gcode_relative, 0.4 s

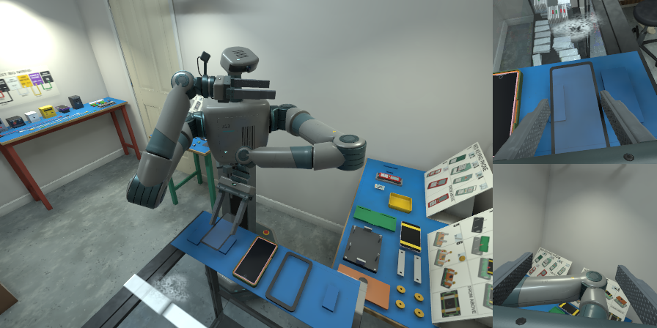R 372 69 482, 12 99 -7, 99 -12 4, 128. L 518 -119 56, 51 -44 -74, -65 -76 0, 78. Base. Camera 1091 -116 688, -83 12 -55, 16 99 -2

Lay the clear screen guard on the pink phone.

T1 G91 G1 X0.0 Y0.5 Z0.0
T2 G91 G1 X12.7 Y28.7 Z1.5 A0.0 B0.0 C0.0 S75.3
